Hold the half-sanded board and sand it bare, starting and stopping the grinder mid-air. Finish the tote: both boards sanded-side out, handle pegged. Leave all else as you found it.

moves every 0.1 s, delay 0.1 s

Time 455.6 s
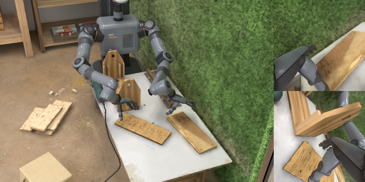C536 R497837650531593481560496580096t517485621i529609622m506609623r482608621e423791710 L578837653506599487403502475096t517536607i532370606m506369607r480370604e556798743

Rt500485489i502515488m500514489r498519486
Rt500492492m500511491
Ri501504495m500507495r499508493
Rm500504497
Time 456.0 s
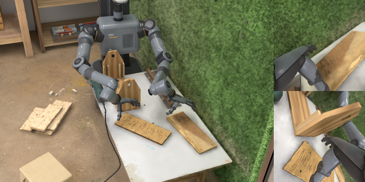C536 R497837650531593481560496580096t517465608i532628609m506627610r480627607e423791710 L578837653506599487403502475096t517536607i532370606m506369607r480370604e556798743

R500501500t500502501i499494504m500498502r500497502 L500501500t500498501i500503502m500502502r500502502
R503509499t500505504i499494505m500495505r501495505 L501508499i500502501m500501500r500504504
R506518498 L502517497500500499500t500492505i500505503m500503501
R508523497t500502501i500499500m500499500r500497503 L503522496499499499500t500499501i500502503m500503503r500502502
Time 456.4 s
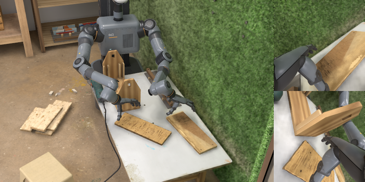C536 R497839649531593481560496580096t517465608i531625610m506628610r480627607e424791710 L578838652506599487403502475096t517535608i532372607m506370608r480371605e555798743

R508524496t500508505i500496503m500497501 L503523495t500495504i500502502m500502502
R509523497t500501500i500499500m500499500 L502523496t500502499i500499500m500500501
R508523497t500505503i500497502m500497502r501494504 L502522496499500499500t500497502i500502501m500501500r500503503
R505517498500500500500t500498500i500500501m500500501r500497502 L502516497t499489506i500506503m500503501r501505504
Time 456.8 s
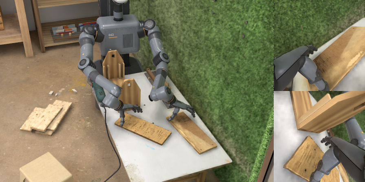C536 R501849648531593482559496580096t517471612i531622613m506625612r480625610e432792711 L579848651507599486404503474096t517531611i531374610m506372610r480373607e550798742

R502510499t500503504i500498503m500496504r501494504 L500510499t500499503i500504504m500504504r500503503
R500505500t500500502i500497503m500496504r501495504 L501505501t500501500r501505504
Rt501499499i499493504m500495504 Li500496498m500503504r500504504
Ri499493504m500494503r501495503 Lm500505504r501505504
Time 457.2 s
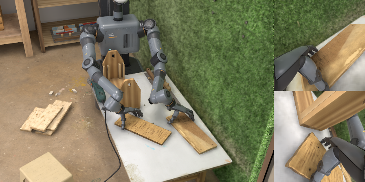C536 R502854647531593481560496580096t516470613i531620615m506622616r481619614e438792711 L580852650507599485404503474096t517531612i531376612m506376613r480378611e547798741

Ri499494504m500494504r501494504 Lt500498500m500505504r501506504
Rm500495503r501494503 Li500499499m500506504r501507504
Ri500501500m500496503r501495503 Lm500506504r501507504
Rm500495503r501494502 Lt499499501m500506504r501507504
